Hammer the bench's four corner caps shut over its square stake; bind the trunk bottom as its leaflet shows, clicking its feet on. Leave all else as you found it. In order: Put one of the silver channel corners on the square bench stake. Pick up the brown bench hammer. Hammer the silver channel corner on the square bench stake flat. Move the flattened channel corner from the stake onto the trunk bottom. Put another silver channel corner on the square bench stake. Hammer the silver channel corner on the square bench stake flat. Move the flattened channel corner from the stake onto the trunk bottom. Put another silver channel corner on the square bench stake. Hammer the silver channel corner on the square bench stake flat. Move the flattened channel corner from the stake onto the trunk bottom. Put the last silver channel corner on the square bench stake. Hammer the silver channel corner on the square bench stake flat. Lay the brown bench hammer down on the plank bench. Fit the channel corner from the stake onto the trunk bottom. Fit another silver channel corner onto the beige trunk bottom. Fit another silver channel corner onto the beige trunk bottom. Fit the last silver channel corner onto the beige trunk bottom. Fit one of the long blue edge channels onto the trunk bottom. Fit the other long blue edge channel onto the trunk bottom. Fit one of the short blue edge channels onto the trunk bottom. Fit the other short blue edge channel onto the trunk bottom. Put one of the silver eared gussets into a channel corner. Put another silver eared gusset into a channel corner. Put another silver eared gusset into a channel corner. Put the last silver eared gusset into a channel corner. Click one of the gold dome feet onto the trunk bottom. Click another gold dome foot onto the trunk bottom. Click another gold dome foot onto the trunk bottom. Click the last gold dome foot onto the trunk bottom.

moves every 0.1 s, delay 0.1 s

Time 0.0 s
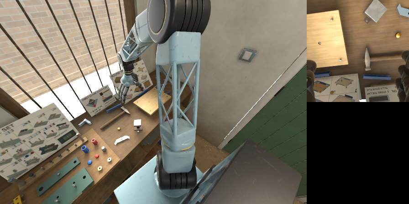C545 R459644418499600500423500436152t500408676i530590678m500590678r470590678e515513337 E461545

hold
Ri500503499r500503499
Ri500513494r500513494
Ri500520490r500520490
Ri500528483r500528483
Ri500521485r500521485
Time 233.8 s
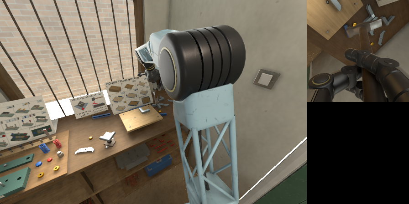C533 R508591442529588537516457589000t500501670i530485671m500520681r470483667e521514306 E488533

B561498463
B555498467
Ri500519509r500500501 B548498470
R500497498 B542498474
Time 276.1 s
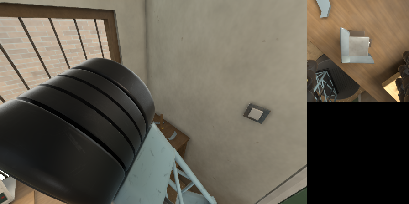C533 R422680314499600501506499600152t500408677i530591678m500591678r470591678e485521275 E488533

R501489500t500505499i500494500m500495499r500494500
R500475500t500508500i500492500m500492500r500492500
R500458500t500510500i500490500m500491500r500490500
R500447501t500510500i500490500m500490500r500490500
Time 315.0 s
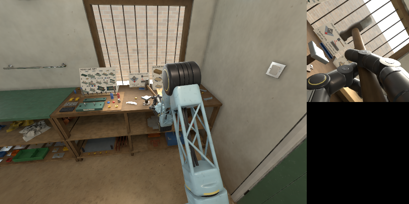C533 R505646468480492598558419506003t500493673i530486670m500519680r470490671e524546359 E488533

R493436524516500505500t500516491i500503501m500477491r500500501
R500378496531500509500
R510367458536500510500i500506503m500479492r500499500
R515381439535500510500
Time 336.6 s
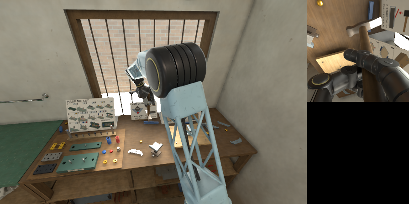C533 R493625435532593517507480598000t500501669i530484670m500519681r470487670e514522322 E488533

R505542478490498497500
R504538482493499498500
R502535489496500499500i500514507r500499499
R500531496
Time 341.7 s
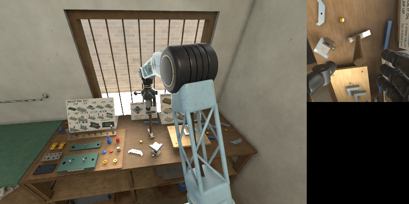C533 R493630432505600501506499600083t500446676i530551678m500552678r470551678e523522327 E488533

hold
R500500500
hold
hold
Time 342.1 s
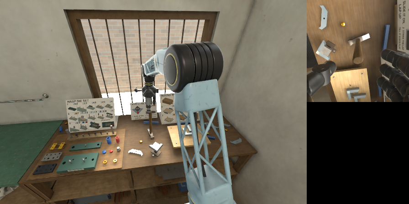C533 R493627432501600500506500600083t500446676i530551678m500552678r470551678e525521327 E488533

hold
R500501500
R501501500
hold
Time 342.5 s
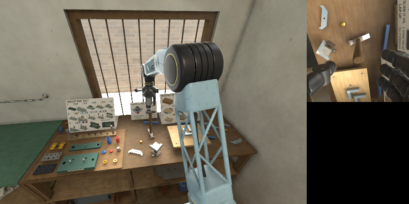C533 R493627432501600500506500600083t500446676i530551678m500552678r470551678e525521327 E488533

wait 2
Rt500498501i500504500m500502501r500504501
Rt500488503i500517500m500511502r500517501
Rt500478503i500547495m500525502r500543497
Rt500468500i500563482m500532500r500555488
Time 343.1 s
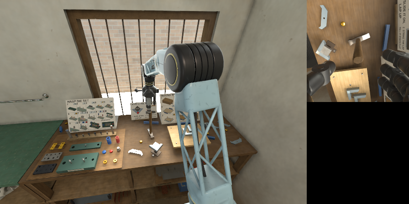C533 R493627432501600500506500600096t500440678i530562679m500559680r470562679e525521327 E488533

Rt500473498i500546483m500526498r500547482
Ri500527484m500515497r500526486
Rt500491498i500513491r500515489
Rr500509493
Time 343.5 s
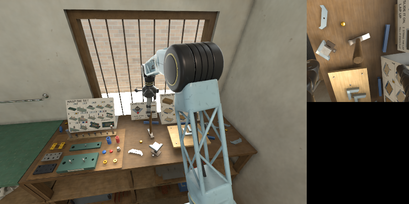C533 R493627432501600500506500600152t500410677i530620661m500589678r470616663e525521327 E488533

Rt500498499r500507495
R501496498500498500500t500503499m500496500
R502488495500495500500t500507499m500492500
R505485488500489500500t500509499m500490500
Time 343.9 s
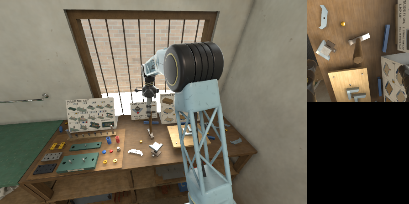C533 R493627432501600500505500600152t500409676i530625657m500589678r470624657e525521327 E488533

R509489479500480500500t500510500m500490500
R512496472500473500500t500510500m500490500
R513498470500468500500t500508500m500490500
R513498470499466500500t500507500m500490500
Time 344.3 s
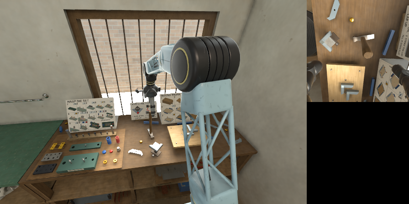C533 R496622424501600501479499598132t500421676i530625657m500576678r470625657e530517319 E488533

R512499471499465500500t500506500m500489500
R512499473499465500500t500506500m500489500
R511499474499465500500t500507499m500489500
R510500475499466500500t500508499m500495500
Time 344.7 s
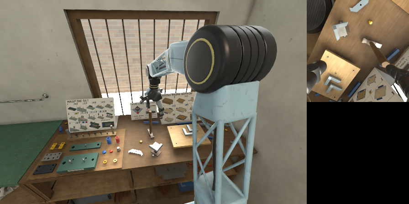C533 R501622412501600501434499575111t500429677i530625657m500563678r470625657e535512309 E488533

R510502475499466500500t500508500m500496500
R510503475499465500500t500509500
R510506476499465500500t500499500m500495500
R510510478499465500500t500508500i500496503m500481498r500495504
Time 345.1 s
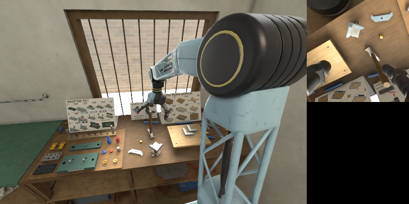C533 R506623401500600501404500528095t500438676i530625657m500556678r470625657e540509298 E488533

R509514480499466500500t500500499i500499500m500499500r500499500
R508518481499466500500t500504500i500501499m500505501r500501499
R507521483499465500500t500503500m500508501
R506525485500465500500t500503500m500504500
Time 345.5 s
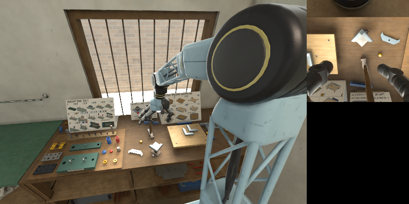C533 R510629392500600500402500478089t500440676i530624657m500553678r470624657e541508294 E488533

R506528488500465500500t500502500
R505531490500466500500
R504533491499468500500
R503536492500474500500
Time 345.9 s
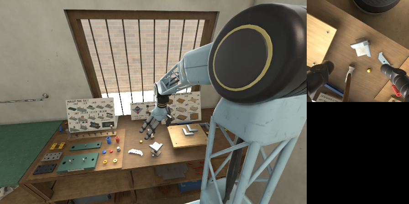C533 R512641388500600500425500434089t500442676i530625657m500555678r470625657e541509296 E488533

R502539494500484500500
R502542496500493500500
R501544497
R501540498
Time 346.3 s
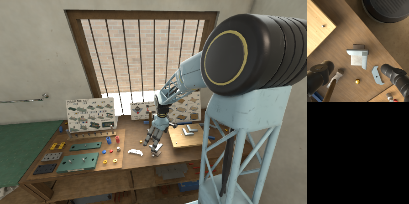C533 R513658385500600499440500420089t500443676i530625657m500555678r470625657e541511307 E488533

R501532499
R500520500
R500509499
hold
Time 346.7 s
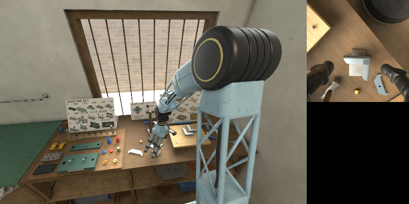C533 R513670385500600499440500420089t500443676i530625657m500555678r470625657e540514314 E488533

R500499500
hold
hold
R499510502
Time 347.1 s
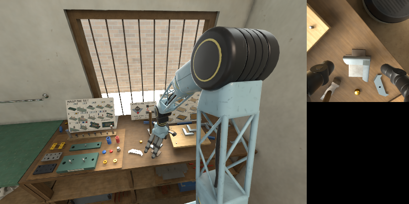C533 R513670385500600500440500420089t500443676i530625657m500555678r470625657e540514314 E488533

R498521503
R497528504
R497528503
R498523502
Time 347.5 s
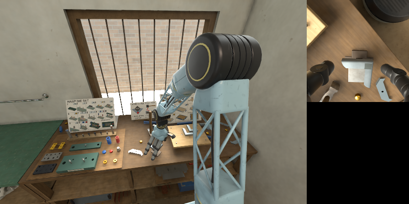C533 R512678386500600499440500420089t500443676i530625657m500555678r470625657e539517320 E488533

R499518501
R500513501
R500511500
R500507500
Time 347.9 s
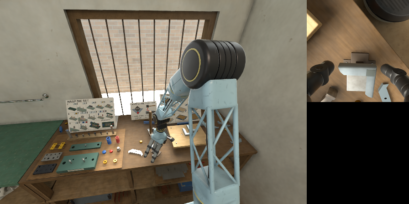C533 R512686387500600500440500420089t500443676i530625657m500555678r470625657e537520328 E488533

Rt500502500m500499500
Rt500505500m500495500
Rt500508500m500492500
Rt500511500m500489500
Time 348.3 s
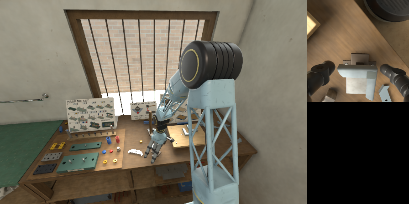C533 R512687387500600500440500420084t500445676i530625657m500552678r470625657e537521329 E488533

Rt500503500i500499501m500496500r500499501
Ri500500501m500500499r500500501
Rt500502500i500499501m500496500r500499501
Rt500506499i500496504m500490499r500495504
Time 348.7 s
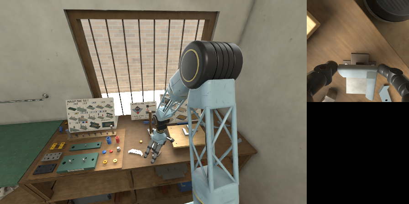C533 R512687387500600500440500420075t500450676i530625657m500548678r470625657e537521329 E488533

R500500499t500509499i500492507m500486498r500492507
R501500495i500491507r500492506
R501500491t500509499i500491507m500487498r500494505
R501500488i500492506r500494504
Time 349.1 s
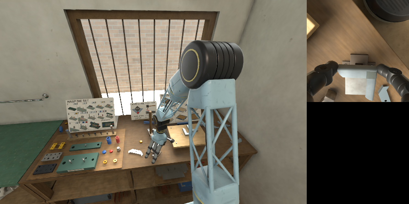C533 R512687385500600500440500420071t500451676i530614666m500545678r470613666e537520328 E488533

R502499486i500492505r500493505
R502497484i500495503r500494504
R502492483i500496502r500495503
R502478490i500495503r500498501
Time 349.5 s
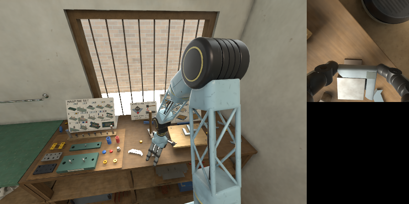C533 R513686379500600500440500420071t500451676i530607671m500545678r470606671e537518323 E488533

R502461496i500494503r500498501
R504445502i500494503r500497502
R507438505500502500500
R515437509500507500500i500495502
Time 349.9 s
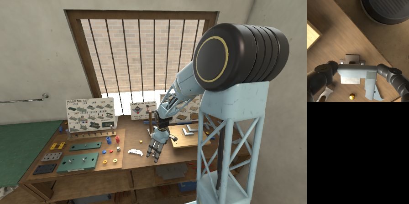C533 R515666379500600501439500421071t500451676i530600674m500545678r470603673e541511305 E488533

R524441514499514500500r500500499
R537453522499519500500i500496502r500501499
R547467528499522500500i500497501r500499500
R555483532499523500500r500496502
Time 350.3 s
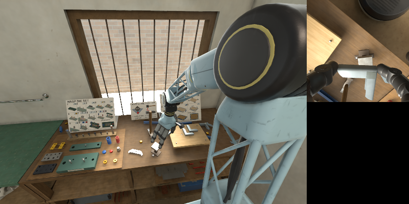C533 R528646387499600501422500437071t500451676i530596676m500545678r470603673e544508294 E488533

R559495533499524499500
R559507534500524499500
R556517532500523499500r500497501
R547533526500521499500
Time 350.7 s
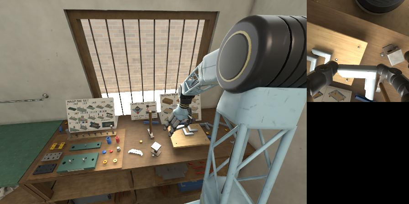C533 R551647400499600500406499467071t500451676i530594676m500545678r470598675e549511306 E488533

R536548520501518499500r500497501
R522556513501512499500
R511555506501506499500
R504545502e501515530
